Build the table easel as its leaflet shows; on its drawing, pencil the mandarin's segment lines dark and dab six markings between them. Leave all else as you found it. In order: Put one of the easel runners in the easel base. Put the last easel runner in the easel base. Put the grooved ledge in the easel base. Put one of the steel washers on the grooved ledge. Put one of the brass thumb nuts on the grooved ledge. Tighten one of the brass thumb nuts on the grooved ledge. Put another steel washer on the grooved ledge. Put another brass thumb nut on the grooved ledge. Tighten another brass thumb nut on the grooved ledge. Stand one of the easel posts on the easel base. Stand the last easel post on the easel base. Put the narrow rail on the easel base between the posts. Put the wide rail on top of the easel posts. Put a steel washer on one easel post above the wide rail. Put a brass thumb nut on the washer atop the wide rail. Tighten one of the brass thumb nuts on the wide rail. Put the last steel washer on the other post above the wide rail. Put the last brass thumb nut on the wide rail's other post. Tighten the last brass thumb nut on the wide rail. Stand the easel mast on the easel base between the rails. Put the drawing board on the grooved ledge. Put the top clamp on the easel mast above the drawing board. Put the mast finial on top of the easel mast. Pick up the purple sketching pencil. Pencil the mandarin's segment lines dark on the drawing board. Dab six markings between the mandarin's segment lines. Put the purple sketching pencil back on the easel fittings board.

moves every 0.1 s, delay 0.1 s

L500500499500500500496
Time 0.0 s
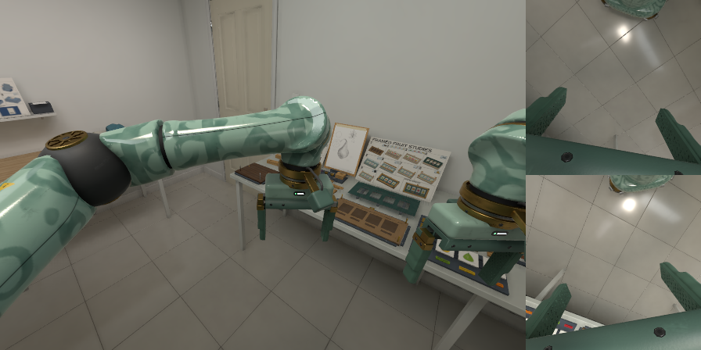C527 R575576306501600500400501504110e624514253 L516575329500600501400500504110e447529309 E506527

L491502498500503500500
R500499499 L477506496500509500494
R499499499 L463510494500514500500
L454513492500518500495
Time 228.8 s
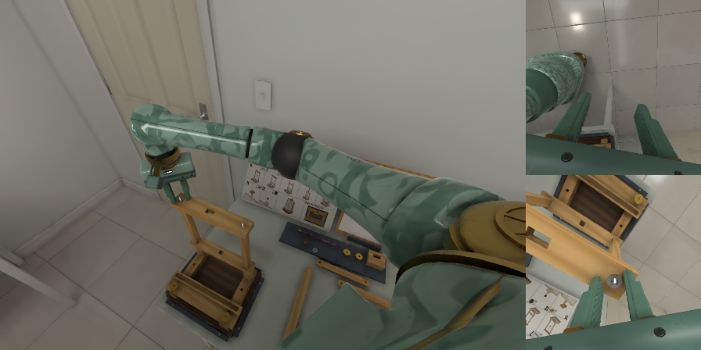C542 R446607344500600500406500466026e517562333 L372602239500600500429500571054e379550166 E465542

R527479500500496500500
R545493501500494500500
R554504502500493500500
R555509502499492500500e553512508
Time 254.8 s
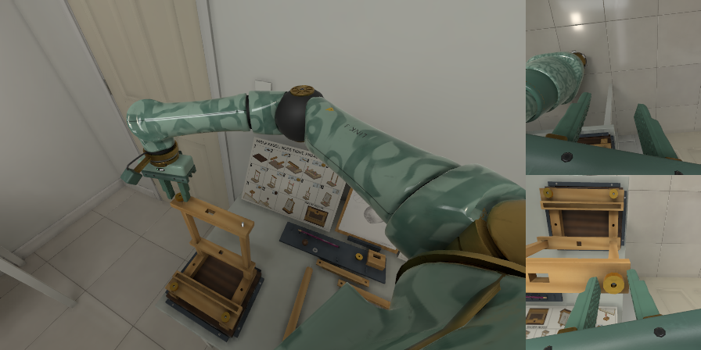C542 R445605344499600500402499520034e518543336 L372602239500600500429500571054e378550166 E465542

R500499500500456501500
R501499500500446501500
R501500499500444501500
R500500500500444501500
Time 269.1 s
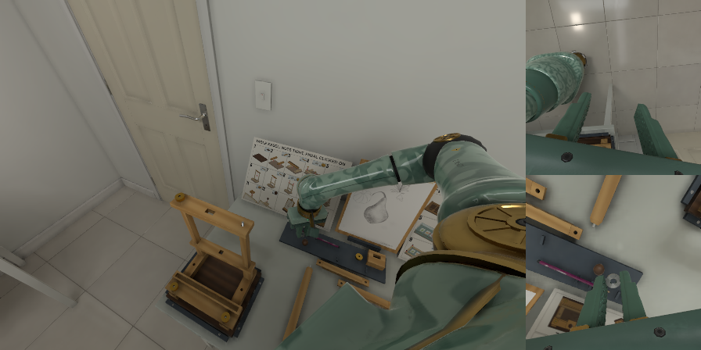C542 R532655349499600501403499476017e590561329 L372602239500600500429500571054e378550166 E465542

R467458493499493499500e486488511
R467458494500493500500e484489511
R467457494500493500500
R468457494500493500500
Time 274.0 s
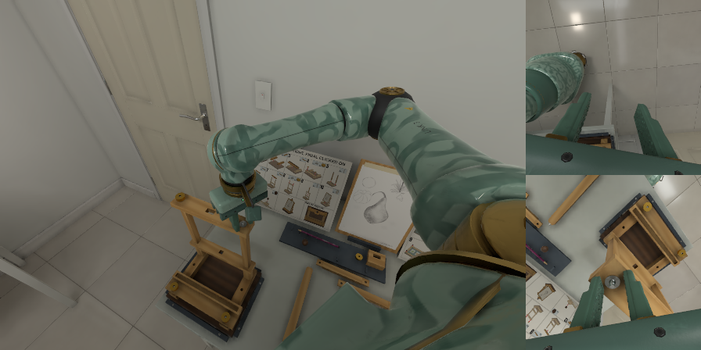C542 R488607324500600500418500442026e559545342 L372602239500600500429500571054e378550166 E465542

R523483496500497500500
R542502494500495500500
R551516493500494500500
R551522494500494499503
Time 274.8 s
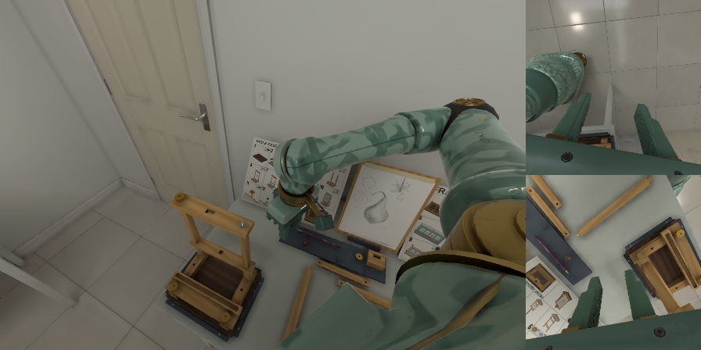C542 R519613322499600501427500432029e590547331 L372602239500600500429500571054e379550166 E465542

R541534512500494500500
R540534513500494499500
R540535513500494499500
R540535513500494500503
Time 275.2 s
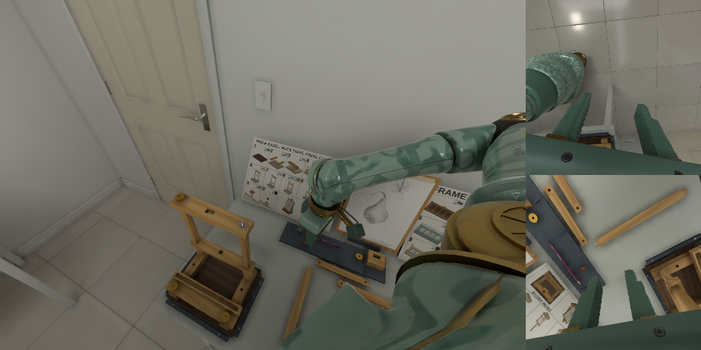C542 R536627326500600500433500426029e604547320 L372602239500600500429500571054e378550166 E465542

R540535514500494500500
R540534514500494500500
R540534513500494500500
R539534513501494500500
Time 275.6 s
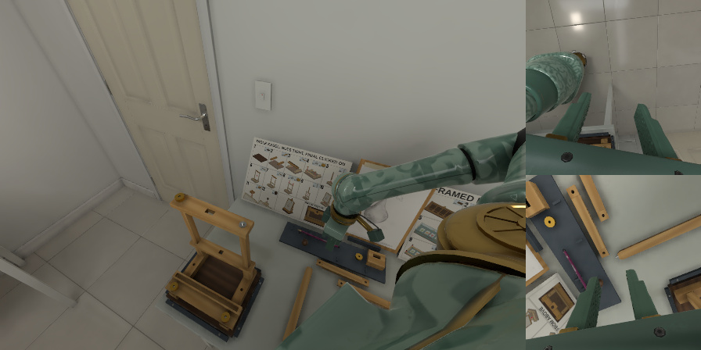C542 R553643332500600499440499420032e610546314 L372602239500600500429500571054e378550166 E465542

R539535513501493500500
R540535513500493500500
R539535514500494500500
R539535513500494500503
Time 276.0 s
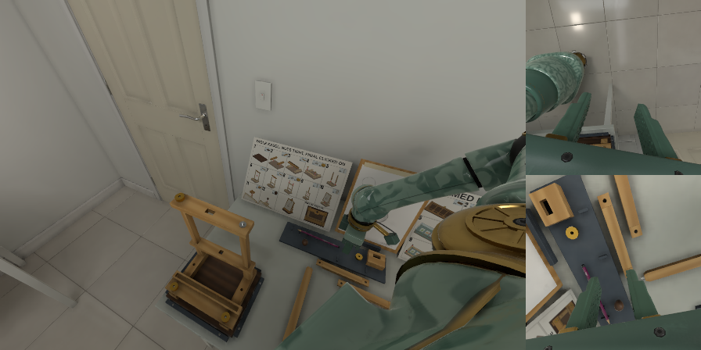C542 R570658338500600500448500415032e610548314 L372602239500600500429500571054e378550166 E465542

R538536512500494500500
R535537512501494500500
R524532508501496500500
R511524503e487516509
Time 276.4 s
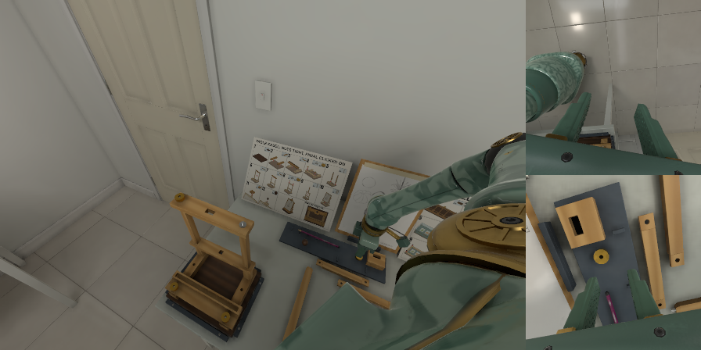C542 R586674343500600500456499410035e606554317 L372602239500600500429500571054e378550166 E465542

R503514501500499500500
R500506501
hold
hold
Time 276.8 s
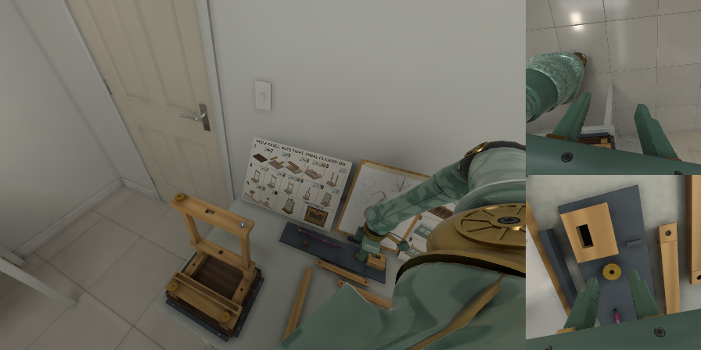C542 R589681344500600500458500409035e603559320 L372602239500600500429500571054e379550166 E465542

hold
hold
hold
R501506500
R502512501
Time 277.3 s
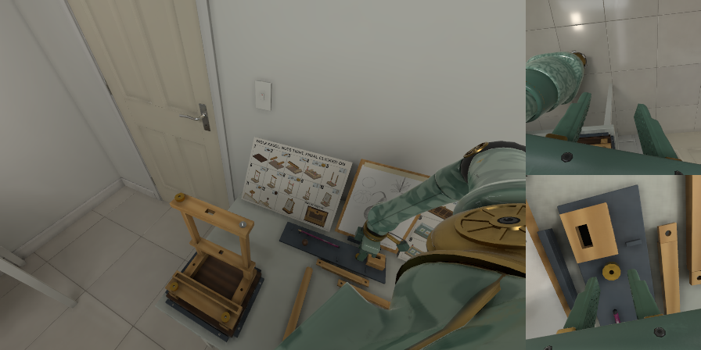C542 R589681344500600500458500409035e602559320 L372602239500600500429500571054e378550166 E465542

R501515500
R501514500
R500508500
R500502500
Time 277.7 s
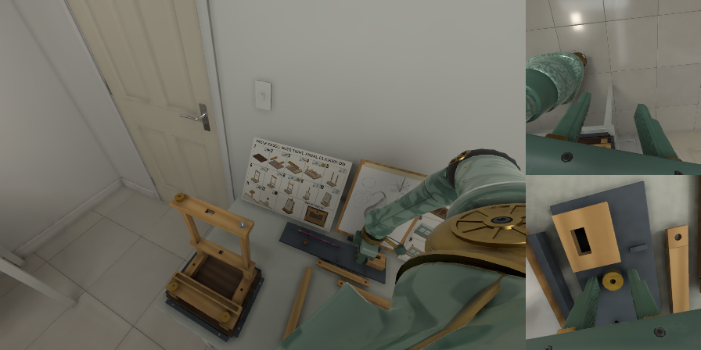C542 R589687345500600500458500409035e599564321 L372602239500600500429500571054e378550166 E465542

hold
hold
R500500500500500500465
hold
hold
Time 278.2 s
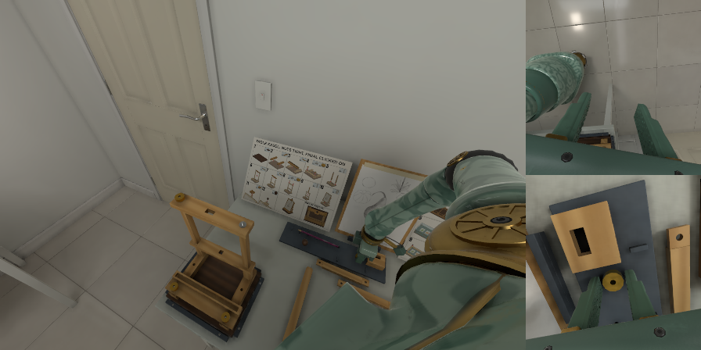C542 R589687345500600500458500409024e599564321 L372602239500600500429500571054e378550166 E465542

hold
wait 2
R499484500500498500500
R495469502500494500500
R484462505500482500500
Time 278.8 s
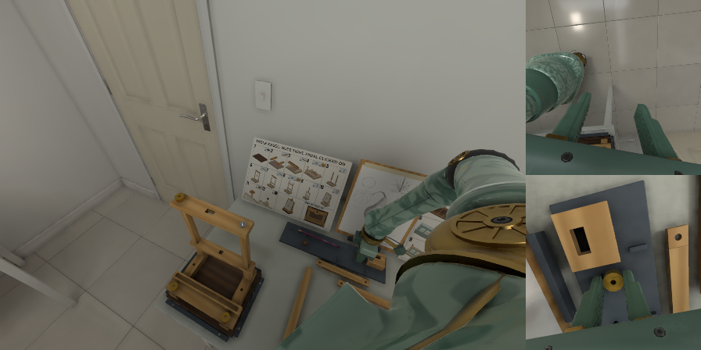C542 R589685345500600500459500409024e600562320 L372602239500600500429500571054e378550166 E465542

R472463508500468500500
R464466512500461500500
R461468514500460500500
R460470514500460500500
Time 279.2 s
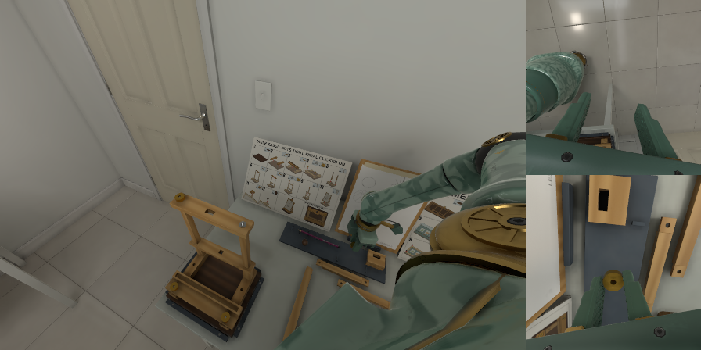C542 R579670348500600500497500400024e605554319 L372602239500600500429500571054e378550166 E465542

R459470513500460500500
R459470513499460501500
R460470513499461501500
R460471513500461500500e486498513
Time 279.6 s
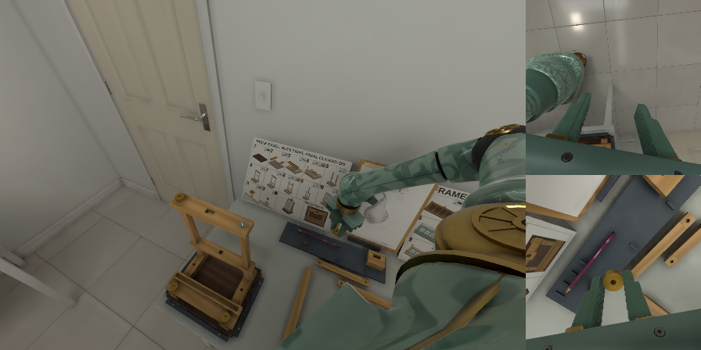C542 R562657354500600500553500415024e603552321 L372602239500600500429500571054e378550166 E465542

R460471513500460500500e484498514
R460470513500460500500e482497515
R461471513500461500500
R461471513500461500500
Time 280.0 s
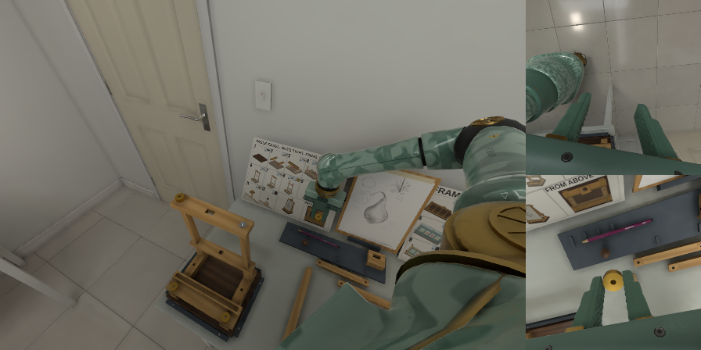C542 R545645359500600500591500459024e597551326 L372602239500600500429500571054e378550166 E465542

R461471512500461501500
R460470510500461501500
R460469505500461500500
R462469495500460500500
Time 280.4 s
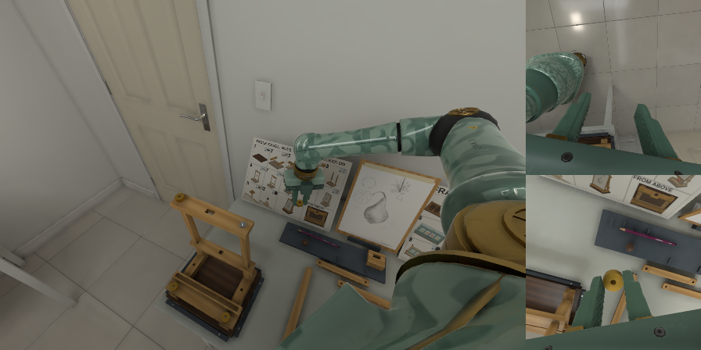C542 R528632364500600500599500515024e588550332 L372602239500600500429500571054e378550166 E465542

R465469485500460500500
R470471474500461500500
R474473467499461500500e488490506
R476474463499461500500
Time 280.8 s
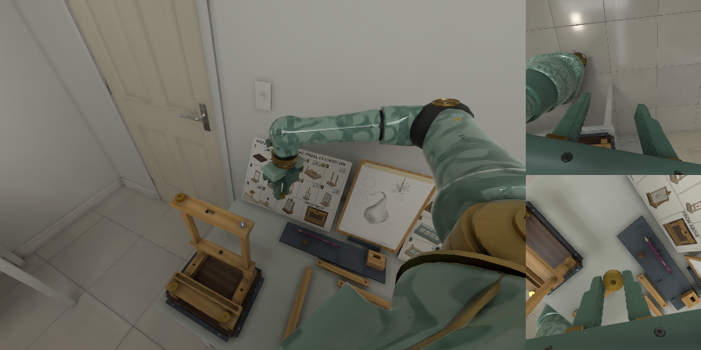C542 R513619358500600501574499567024e581548336 L372602239500600500429500571054e379550166 E465542

R477474462499461500500
R478475461499461500500
R478475461499461500500
R477475461500461500500
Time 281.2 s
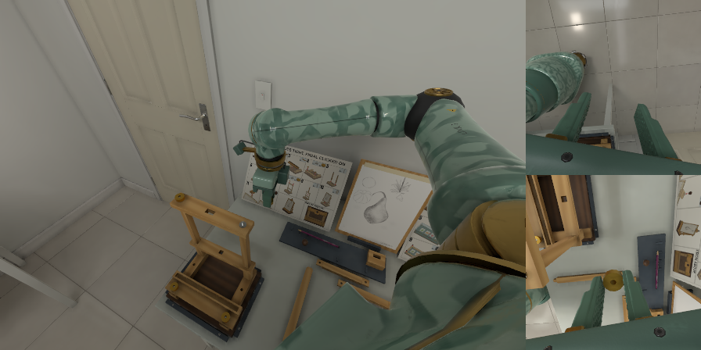C542 R503608343500600500524500597024e576544339 L372602239500600500429500571054e378550166 E465542

R478478463499462500500
R484487472499472500500
R490496482499483500500
R496500491499492501500
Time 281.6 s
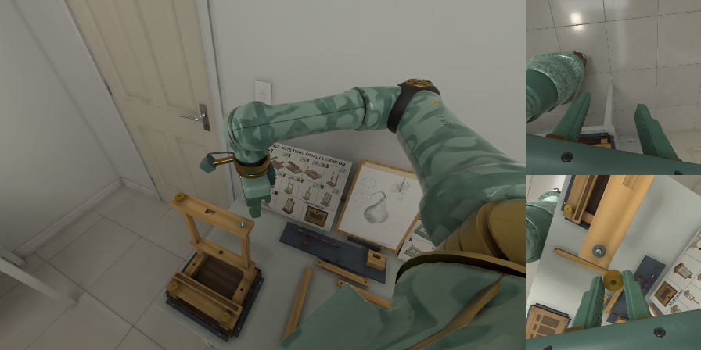C542 R495600328500600501473500596024e566541341 L372602239500600500429500571054e379550167 E465542

R499500496
R500500499500500500500
hold
hold
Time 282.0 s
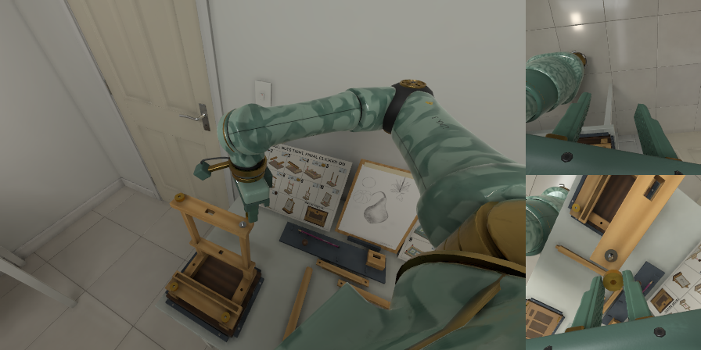C542 R493600326500600500466500594024e564542342 L372602239500600500429500571054e378550166 E465542

hold
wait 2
R492504496
R485507494
R487506495
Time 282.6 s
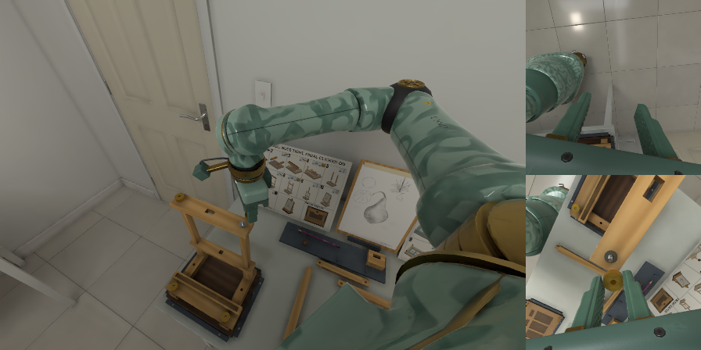C542 R492600325500600500466500594024e563542342 L372602239500600500429500571054e378550166 E465542

R494502498
R499501499
hold
hold
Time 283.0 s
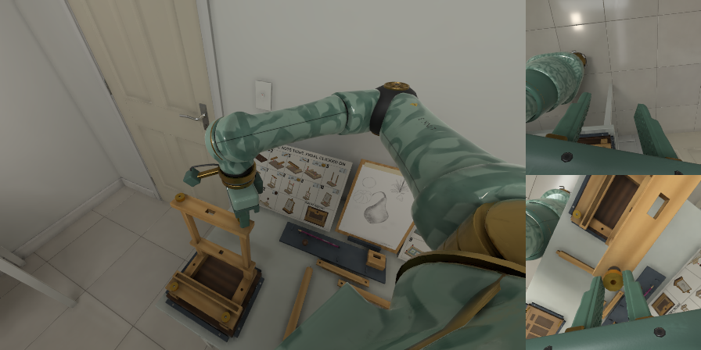C542 R489602324500600500466500594024e559543342 L372602239500600500429500571054e378550166 E465542

hold
hold
hold
hold
R500501500
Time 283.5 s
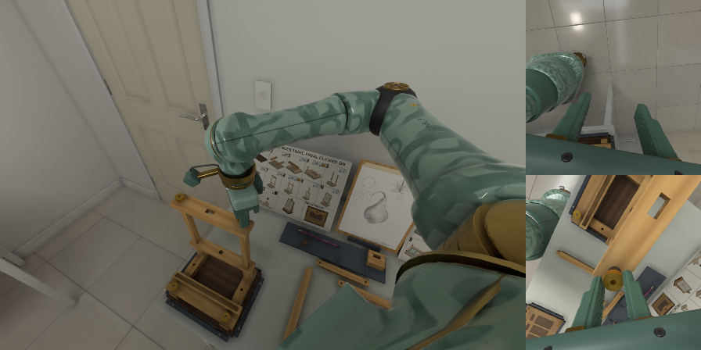C542 R489602324500600500466500594024e559543342 L372602239500600500429500571054e378550166 E465542

R500503500
R500504500
R500505500
R500505500
